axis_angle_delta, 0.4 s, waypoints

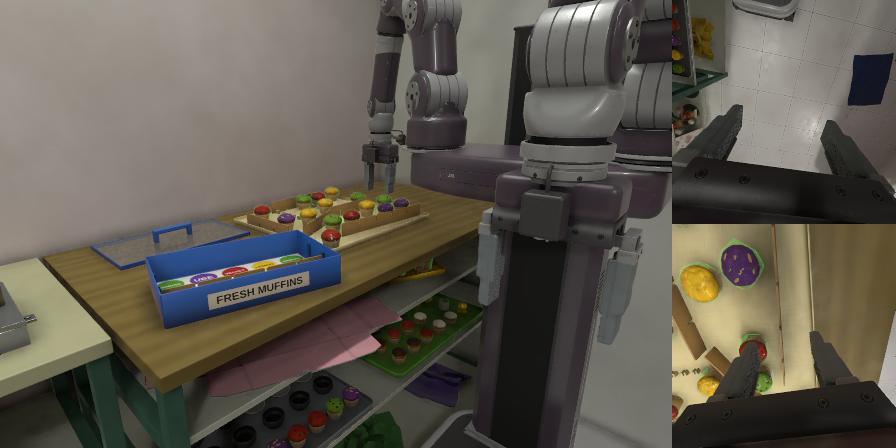R -74 -438 125, 1 0 -100, -3 100 0, 60. L 465 175 173, 0 0 -100, 0 100 0, 94. Base. Camera 849 275 358, -69 -66 -28, -69 72 -2

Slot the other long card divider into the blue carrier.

right position: -3.1 -0.4 0.1; rotation: 0.20 0.42 0.89 1.4
left position: 0.0 0.0 0.0
base: 0.0 0.0 0.0
